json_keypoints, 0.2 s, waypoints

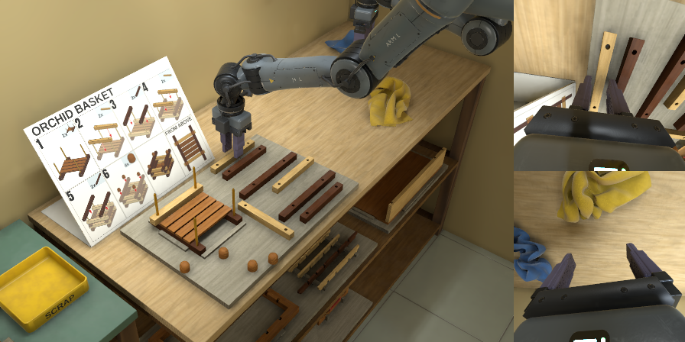R 335 -375 174, 0 0 -100, 0 100 0, 94. L 536 109 48, 0 0 -100, -96 26 0, 30. Base. Camera -20 1189 958, 32 -71 -63, -91 -41 0
{"right": {"points": [335.3, -374.8, 293.6, 335.3, -431.8, 173.6, 335.3, -317.8, 173.6]}, "left": {"points": [536.5, 109.1, 167.7, 512.0, 115.9, 47.8, 560.1, 102.8, 47.6]}, "base": [0.0, 0.0, 0.000]}

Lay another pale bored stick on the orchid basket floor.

{"right": {"points": [335.4, -374.9, 293.7, 335.4, -431.9, 173.7, 335.4, -317.9, 173.7]}, "left": {"points": [536.3, 109.4, 156.5, 511.9, 116.2, 36.6, 560.1, 103.1, 36.5]}, "base": [-0.1, 0.0, 0.000]}
